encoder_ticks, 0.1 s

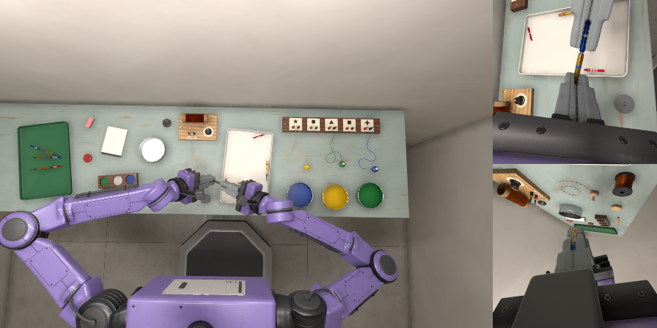R joints 26 59 134 140 -109 -48 171, 399 -31 141, 37 78 -51, -92 21 -34, 4. L joints 91 54 77 131 58 47 -35, 419 22 118, 27 -60 -75, -89 14 -43, 6. Torso joints 724. Base. Camera 341 -89 1169, 13 -1 -99, 2 -100 1
2346,2720,3569,3638,812,1497,3991,4,3079,2659,2924,3537,2708,2581,1647,6,724,0,0,2048

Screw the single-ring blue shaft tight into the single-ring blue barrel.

2231,2652,3680,3639,827,1422,4010,0,3079,2658,2922,3536,2706,2582,1646,0,725,0,0,2048
